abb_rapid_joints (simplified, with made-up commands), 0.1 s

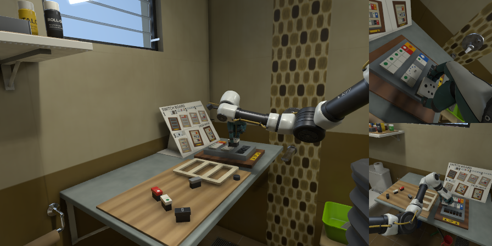R joints 26 45 71 3 -101 86, 397 -663 114, 0 -1 -100, -29 -96 1, 41, tips 15 19 124, 24 74 126, 7 75 125, -10 43 56, -22 42 51. Torso joints 365. Base. Camera 386 381 393, 23 -96 -18, -97 -23 -4
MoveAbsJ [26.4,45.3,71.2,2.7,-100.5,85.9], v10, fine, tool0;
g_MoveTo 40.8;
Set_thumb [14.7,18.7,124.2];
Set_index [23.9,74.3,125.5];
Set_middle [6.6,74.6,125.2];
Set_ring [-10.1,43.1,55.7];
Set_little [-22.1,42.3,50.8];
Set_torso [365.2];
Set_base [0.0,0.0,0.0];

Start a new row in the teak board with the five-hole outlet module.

MoveAbsJ [26.5,45.2,71.1,2.5,-100.6,85.8], v300, fine, tool0;
g_MoveTo 26.3;
Set_thumb [17.0,42.7,118.1];
Set_index [22.6,61.6,123.1];
Set_middle [6.1,62.6,121.9];
Set_ring [-10.3,43.4,55.6];
Set_little [-21.7,42.3,50.7];
Set_base [0.0,0.0,-2.7];
